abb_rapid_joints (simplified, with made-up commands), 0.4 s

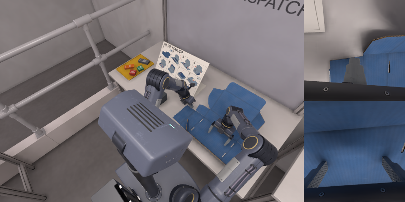R joints -10 63 15 72 -26 75 35, 483 -30 817, -34 -1 -94, 2 -100 0, 110. L joints -4 41 -24 95 34 37 -44, 538 237 833, 24 -34 -91, -10 -94 33, 0. Torso joints 475. Base. Camera -48 -148 1831, 33 50 -80, 76 -65 -9
T_ROB_R: MoveAbsJ [-9.7,62.9,15.0,72.0,-25.5,74.8,35.4], v10, fine, tool0;
T_ROB_R: g_MoveTo 109.7;
T_ROB_L: MoveAbsJ [-3.8,40.8,-24.5,95.5,33.5,37.3,-44.4], v10, fine, tool0;
T_ROB_L: g_MoveTo 0.0;
Set_torso [475.3];
Set_base [0.0,0.0,0.0];

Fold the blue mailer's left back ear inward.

T_ROB_R: MoveAbsJ [-9.5,63.4,14.8,72.4,-25.5,74.0,35.8], v10, fine, tool0;
T_ROB_L: MoveAbsJ [-3.8,42.7,-24.6,92.7,34.0,37.9,-43.8], v40, fine, tool0;
T_ROB_L: g_MoveTo 0.3;
Set_torso [474.2];
Set_base [0.0,-0.1,0.0];
